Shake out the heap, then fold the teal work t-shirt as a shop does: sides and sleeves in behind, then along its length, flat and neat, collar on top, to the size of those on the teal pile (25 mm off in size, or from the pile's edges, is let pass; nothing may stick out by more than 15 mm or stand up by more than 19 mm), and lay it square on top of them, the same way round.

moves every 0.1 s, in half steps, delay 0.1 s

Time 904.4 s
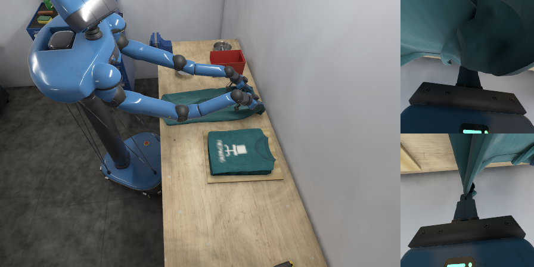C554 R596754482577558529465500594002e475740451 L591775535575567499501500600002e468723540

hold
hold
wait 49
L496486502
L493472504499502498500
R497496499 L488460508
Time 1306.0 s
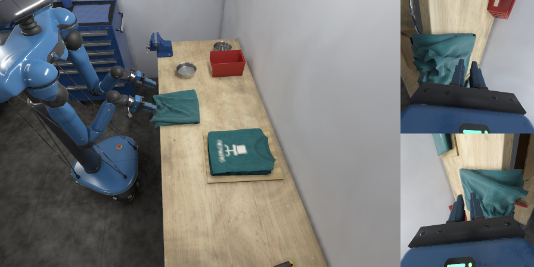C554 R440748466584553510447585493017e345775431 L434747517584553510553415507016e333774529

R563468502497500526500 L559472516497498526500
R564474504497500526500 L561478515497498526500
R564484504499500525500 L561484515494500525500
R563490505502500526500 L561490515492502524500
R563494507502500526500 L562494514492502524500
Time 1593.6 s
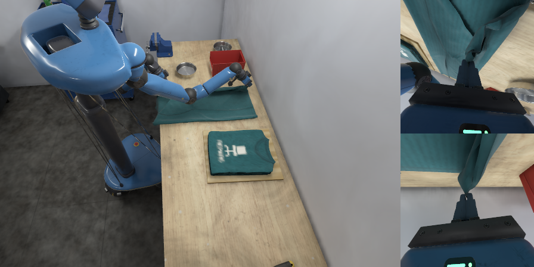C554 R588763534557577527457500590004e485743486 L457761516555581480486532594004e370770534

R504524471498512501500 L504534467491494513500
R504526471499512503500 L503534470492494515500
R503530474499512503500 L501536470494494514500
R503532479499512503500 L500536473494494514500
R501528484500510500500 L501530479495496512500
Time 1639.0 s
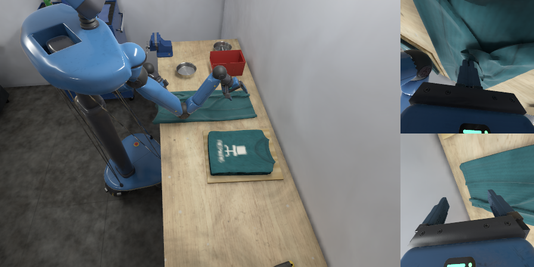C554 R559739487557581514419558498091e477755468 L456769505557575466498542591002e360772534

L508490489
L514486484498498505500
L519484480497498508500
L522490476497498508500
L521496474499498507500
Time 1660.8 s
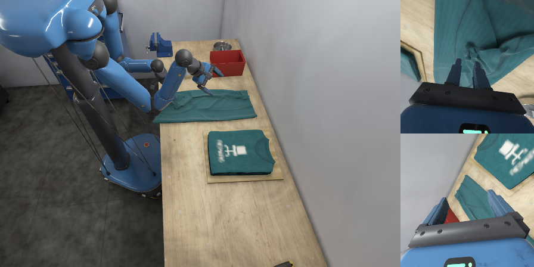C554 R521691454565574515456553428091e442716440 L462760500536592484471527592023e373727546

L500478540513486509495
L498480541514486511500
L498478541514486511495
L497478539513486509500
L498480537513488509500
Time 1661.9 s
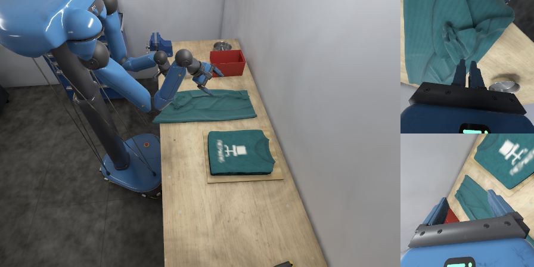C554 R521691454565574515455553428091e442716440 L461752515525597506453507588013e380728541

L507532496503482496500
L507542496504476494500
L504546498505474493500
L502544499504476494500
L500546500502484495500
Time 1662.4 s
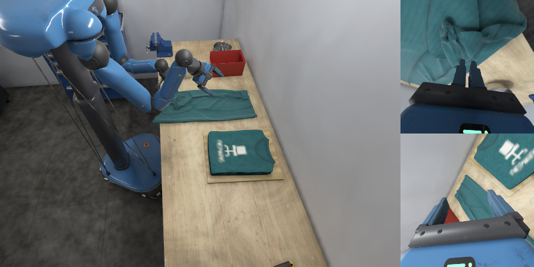C554 R521691454565574515455553428091e442716440 L463761515527595515438506578013e379727542

L500546500501492497500
L498546501
L500544500
L500536500
L500526500
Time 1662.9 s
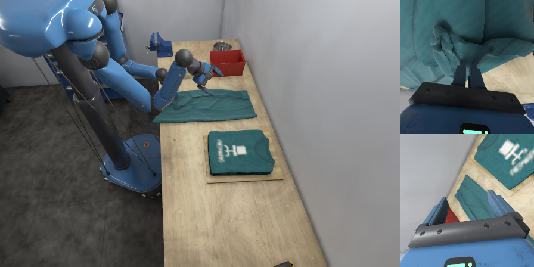C554 R521691454565574515455553428091e442716440 L463774515528594518432506573013e377727543

hold
hold
L500500500
hold
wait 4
L500504500
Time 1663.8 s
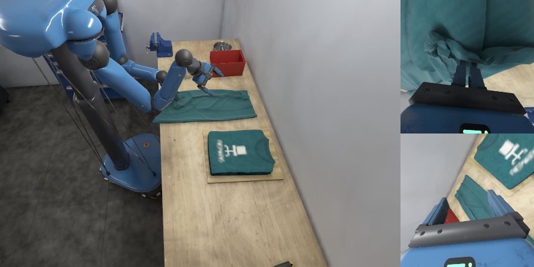C554 R521691454565574515455553428091e442716440 L463778515528594518432506573013e377727543

L500508500500500500510
hold
hold
hold
L500504500500500500509
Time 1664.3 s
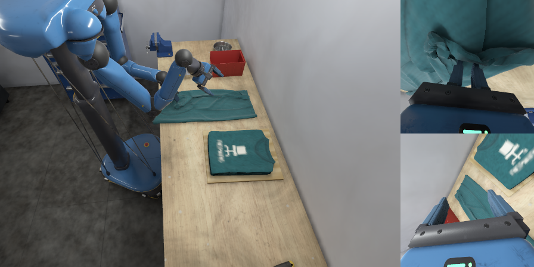C554 R521691454565574515456553428091e441716440 L463778514528594518432507573022e377727543

L501502497
L505502496500500500509
L506502495
L507502492500500500509
L507502492
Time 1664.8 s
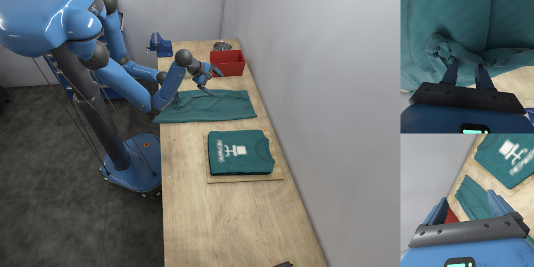C554 R521691454565574515456553428091e441716440 L464778513528594518432507573047e378727543

L507502492500500500509
L507502492
L505502493500500500509
L507500492
L507502492500500500510
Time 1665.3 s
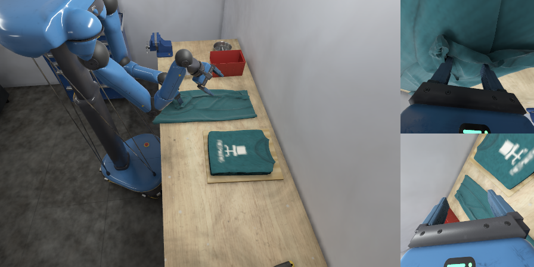C554 R521691454565574515455553428091e442716440 L466778511528594518432506573067e381728541

L507502492
L505502493498500501509
L507500492
L507500492500500500509
L507502492
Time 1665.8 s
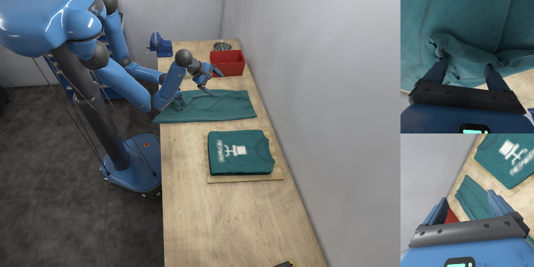C554 R521691454565574515456553428091e442716440 L468778509528594518432506573092e383728540

L507502492
L507500492
L507500492
hold
hold
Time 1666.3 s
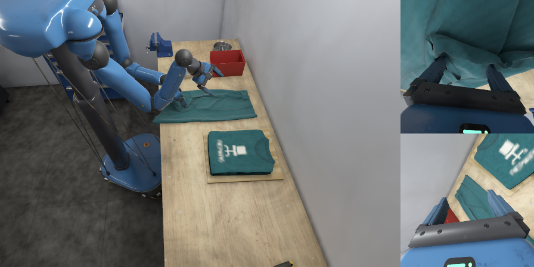C554 R521691454565574515456553428091e442716440 L470778507528594518432506573094e385728538

hold
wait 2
L502490499
L502478499499500498497
L500464500
L498454501498502501490
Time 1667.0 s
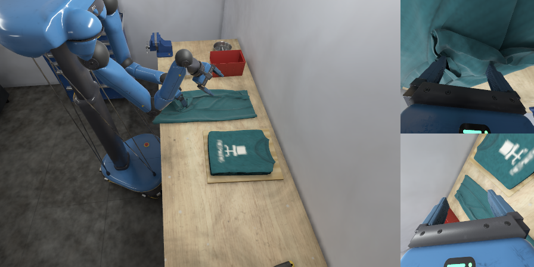C554 R521691454565574515455553428091e442716440 L470775507528594518432507573094e386728538

L497448499497502504469
L496448497498502505460
L494450496497504508460
L491454495496504506460
L494462496496502506472
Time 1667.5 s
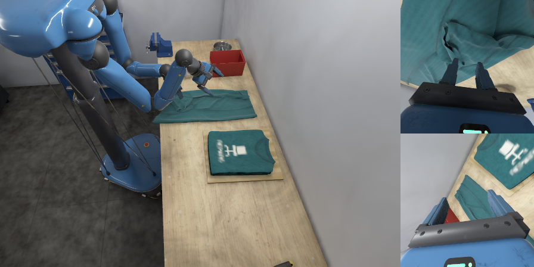C554 R521691454565574515456553428091e442716440 L469761507525596514434506575034e388727537

L494472496
L495486498
hold
L500500500
hold
hold
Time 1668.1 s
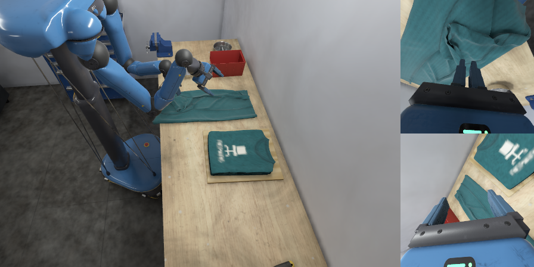C554 R521691454565574515455553428091e442716440 L468756506523597513434505575013e390727536

hold
L504504505500494500500
L511508508501486497500
L517514512503478496500
L520522515503472496500
L518526514503470496500
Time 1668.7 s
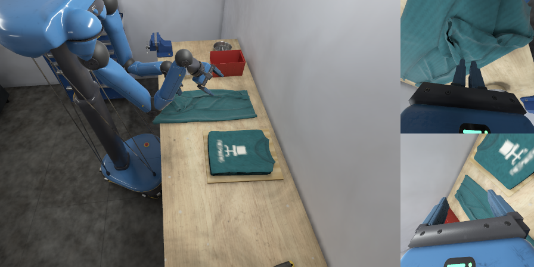C554 R521691454565574515455553428091e442716440 L470758508522596516427505568013e391727535

L512528512505470496500
L509530509505470496500
L505532506503472496500
L502536504503482496500
L500538500
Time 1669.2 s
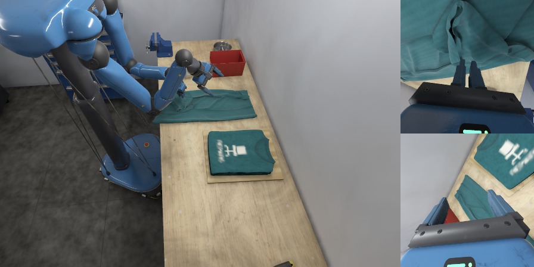C554 R521691454565574515455553428091e442716440 L473766511519595526411506545013e394727534

L498542501
L498542501
L500532500
L499522498
L499512498
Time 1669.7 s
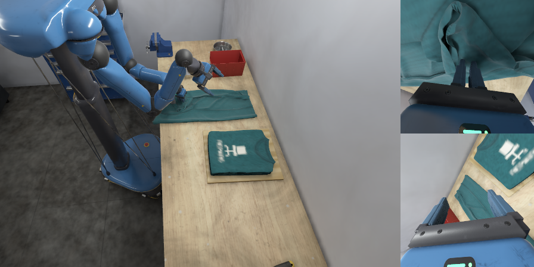C554 R521691454565574515455553428091e442716440 L473777511520594527410507543013e393727535

hold
hold
hold
L500500500498500501509
hold
hold
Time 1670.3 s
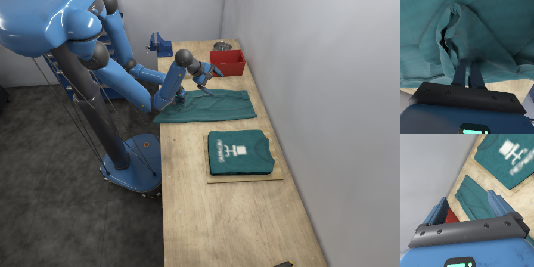C554 R521691454565574515456553428091e441716440 L473778511520594526410507543013e392727535

hold
hold
hold
L502502499500500500509
L505500497
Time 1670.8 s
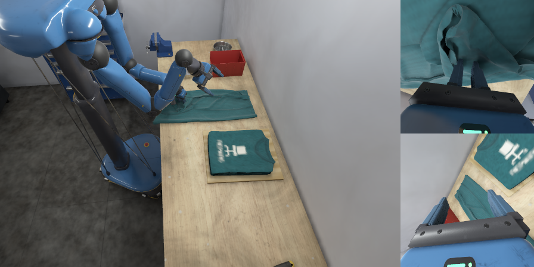C554 R521691454565574515455553428091e442716440 L473778511519595526410507543022e392727535

L507500496500500500509
L509500496
L509500496500500500509
L509500496
L510500497500500500509
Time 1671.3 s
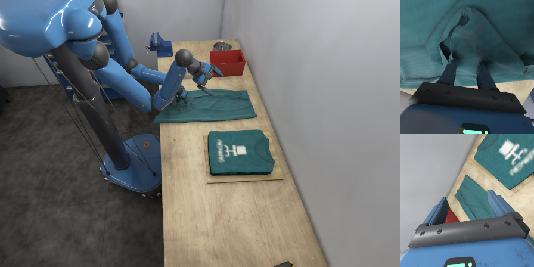C554 R521691454565574515455553428091e442716440 L475778510519595526410507543049e394727533

L512500497
L509500496500500500509
L509500496
L509500496499500498509
L509500496
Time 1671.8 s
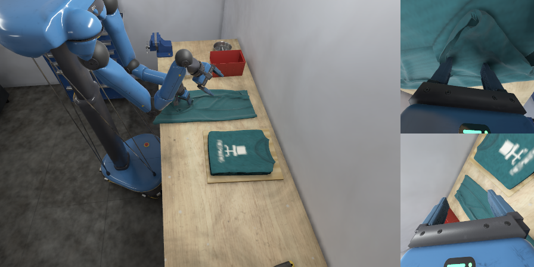C554 R521691454565574515455553428091e442716440 L478778508519595526410506543067e397726532

L509500496500500500509
L511500495
L509502496500500500509
L509500496
L507500496
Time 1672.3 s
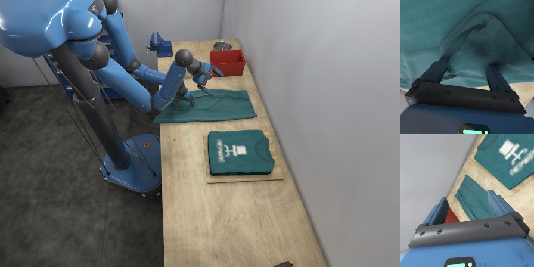C554 R521691454565574515455553428091e442716440 L481778507519595526410506543094e400726531

L509500496
L509500496
hold
hold
hold
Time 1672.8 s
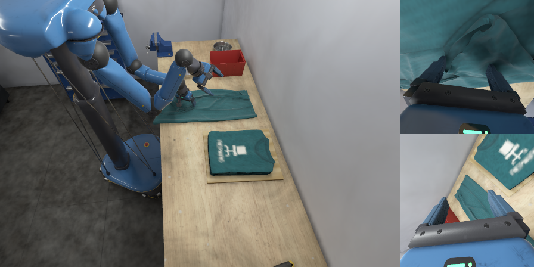C554 R521691454565574515455553428091e442716440 L482778506519595526410506543094e401725530

hold
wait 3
L501488502
L500472500499500498497
L500458500499498498497
L498452501499498498479
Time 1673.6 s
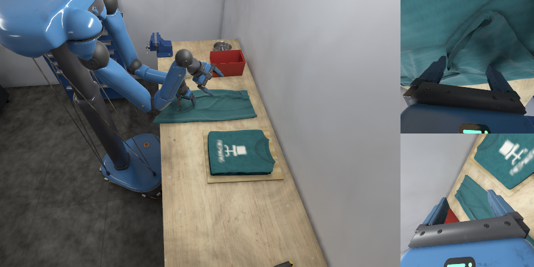C554 R521691454565574515455553428091e442716440 L482774506520595526410507543094e401725530

L495450503496496495500
L489452505493492495475
L480454510490490494500
L475454512490490494480
L469458518490490494500
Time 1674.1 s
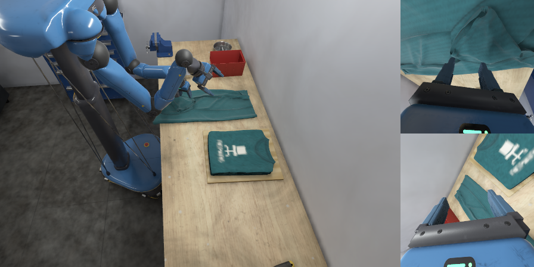C554 R521691454565574515455553428091e442716440 L479760508523595521408514536050e399726531

L461460521490492494479
L454464525492492493500
L452466525492490493488
L458474523494492496500
L469484518495494498500
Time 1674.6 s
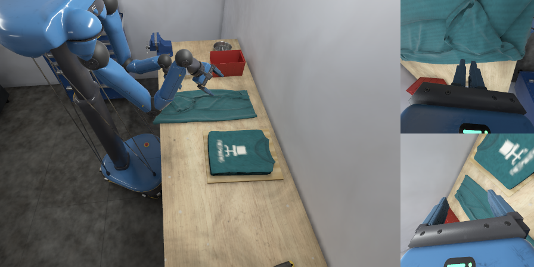C554 R521691454565574515456553428091e442716440 L468750514528595515406523527013e388727538

L483492511
hold
hold
hold
L491504504503506501500
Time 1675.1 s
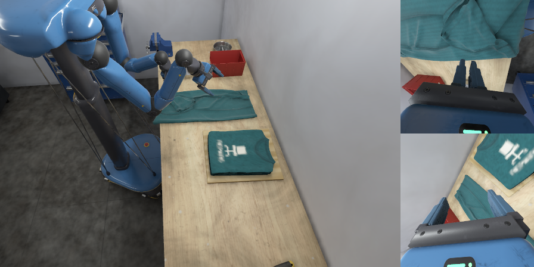C554 R521691454565574515455553428091e442716440 L465748516528595514406524525013e384728540

L479510508505512502500
L469516513508518503500
L462522514509524505500
L462526514511526504500
L462528514511524504500
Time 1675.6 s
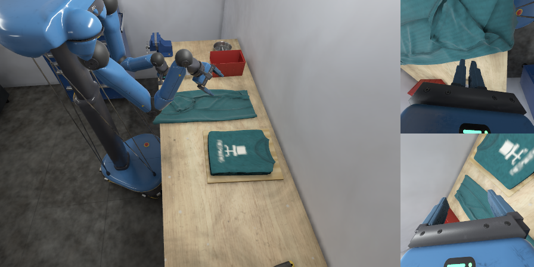C554 R521691454565574515456553428091e442716440 L456753519528595516412519543013e374727545

L463530511509524505500
L467532510509524505500
L468534507510520506500
L468534507510518506500
L474530506508516503500
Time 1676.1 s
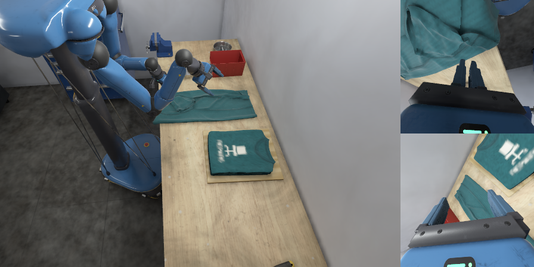C554 R521691454565574515455553428091e442716440 L448762521527594519421511560013e366726550

L484522503505512502500
L492512502
hold
hold
hold
L499508498501500502500
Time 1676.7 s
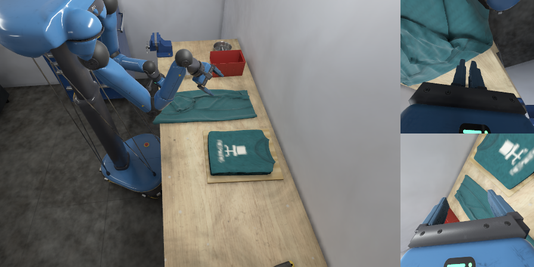C554 R521691454565574515455553428091e442716440 L445766522527594520425507566013e363724553

L499518498
L500528500
L500536500
L497540499
L497538499
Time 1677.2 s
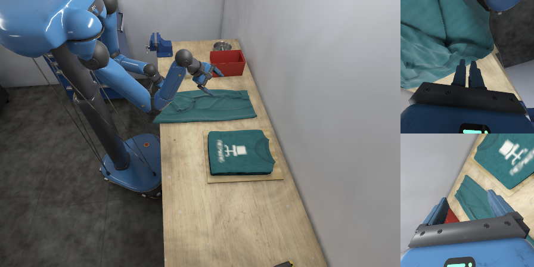C554 R521691454565574515455553428091e442716440 L445772522526594520425506566013e363724553

L500530500
L500522500
L500512500
hold
hold
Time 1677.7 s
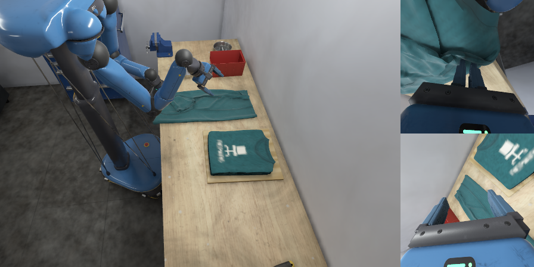C554 R521691454565574515456553428091e442716440 L445779522526594520425507566013e362724553

hold
hold
hold
L500500500
hold
hold
hold
L500500500
hold
hold
hold
hold
L500500500500500500509
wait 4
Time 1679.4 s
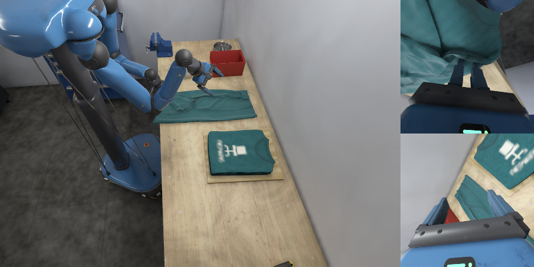C554 R521691454565574515455553428091e442716440 L445779522526594520425506566022e362724553

hold
L502502499500500500509
L503502496
L505504496500500500510
L508502494
L508502494500500500509
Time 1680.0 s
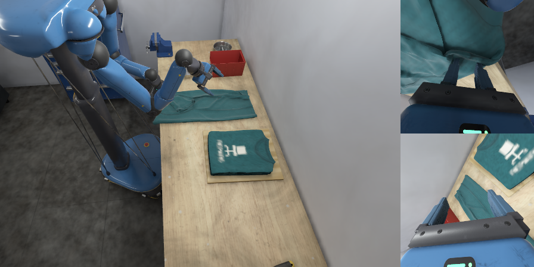C554 R521691454565574515456553428091e442716440 L445779521526594520425507566041e363724553

L509502491
L508502494500500500509
L510502493
L508502494498500501509
L510502493
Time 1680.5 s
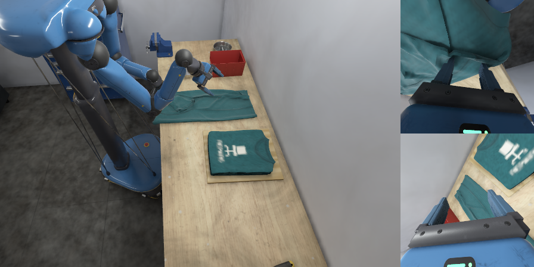C554 R521691454565574515455553428091e441716440 L447779519526594521425506566059e366725551

L508502494499500498509
L507502492
L508502494500500500509
L510502493
L508502494499500498509
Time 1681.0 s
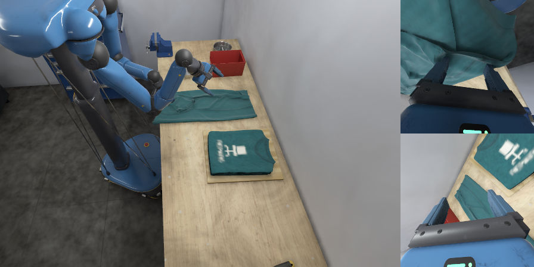C554 R521691454565574515456553428091e442716440 L450778517525594521425506566085e369726549

L509502491
L508502494
L508502494
L508502494
hold
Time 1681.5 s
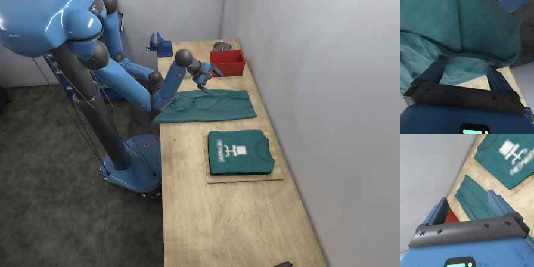C554 R521691454565574515456553428091e442716440 L452778516526594521425506566094e371726548

hold
hold
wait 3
L502488499
L502472499497500499497
L502460499497498499496
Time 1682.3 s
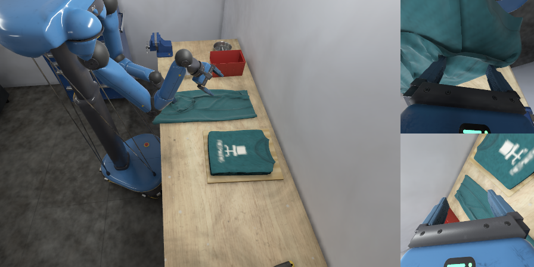C554 R521691454565574515455553428091e442716440 L452777515526594521425506566094e371726548

L502454499496496497500
L500456496491488495487
L500460491484480494473
L499462485481478494500
L498464479483478493486
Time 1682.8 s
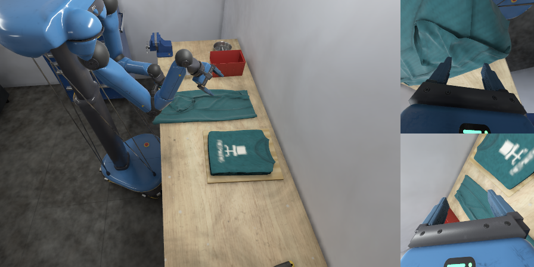C554 R521691454565574515456553428091e442716440 L452766514527595515420513558063e371726548

L498468474483478493500
L499470470480476492485
L498474463480476492500
L498476459480478492485
L497480457481478494500
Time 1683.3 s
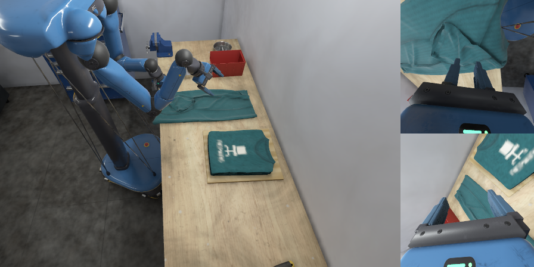C554 R521691454565574515455553428091e442716440 L452757506532595505411528536034e372726548

L496486455481478494493
L499492461486482494500
L499496471489488496500
L499498485495494498500
hold
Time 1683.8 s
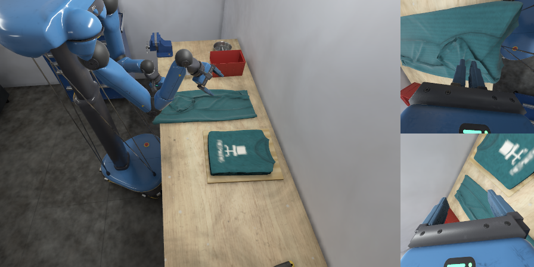C554 R521691454565574515455553428091e442716440 L451754496537593498408537515014e374727548

hold
hold
hold
L508496507502506499500
L519492515505514497500
L531490523512522497500
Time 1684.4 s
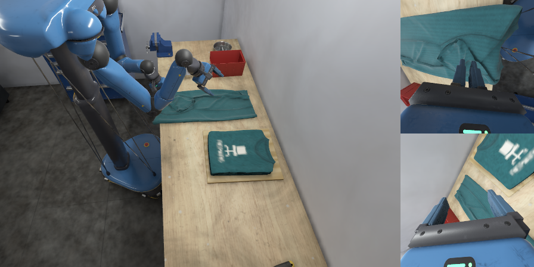C554 R521691454565574515455553428091e442716440 L452753496538593497409538516014e374727548

L541488529513528496500
L546488531515532495500
L546490531515532495500
L548490530516530497500
L551492531516530497500
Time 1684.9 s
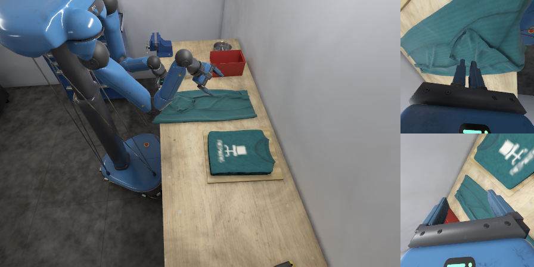C554 R521691454565574515455553428091e442716440 L463751503541591498418537543014e376727544

L554494529515532495500
L556494528515532495500
L556496528516530497500
L558498527516530497500
L560500527516530497500
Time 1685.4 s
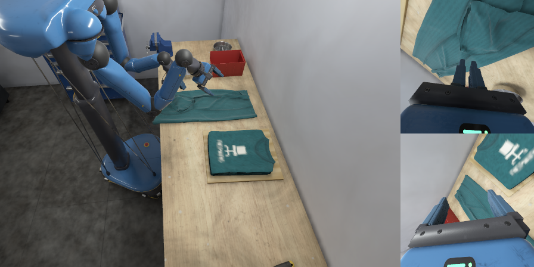C554 R521691454565574515455553428091e442716440 L478749512543590499436531570014e384728539

L562500527519528498500
L564500527520528499500
L567500528520530499500
L569502527519530498500
L570504526519528498500
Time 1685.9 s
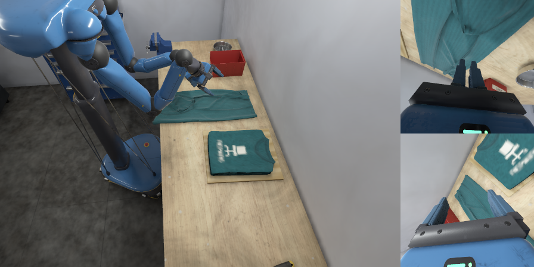C554 R521691454565574515455553428091e442716440 L496749519544590502460518590014e397726536

L574504524519528498500
L572504525517528498500
L559504520515524499500
L544504512511516499500
L521502506506508499500
